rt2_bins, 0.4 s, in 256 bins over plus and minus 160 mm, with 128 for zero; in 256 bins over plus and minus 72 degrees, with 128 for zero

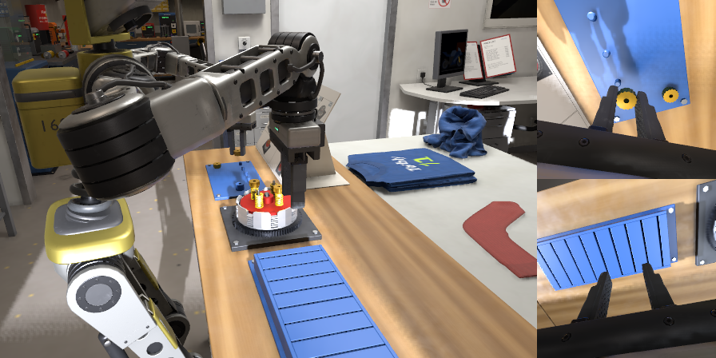R 260 -384 202, 1 0 -100, 19 98 0, 40. L 389 236 72, 0 0 -100, -74 67 0, 23. Base. Camera -13 -915 468, 37 85 -37, 91 -41 -2

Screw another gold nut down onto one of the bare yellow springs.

0 128 128 128 128 128 128 161 112 58 146 128 128 156 254 128 128 128
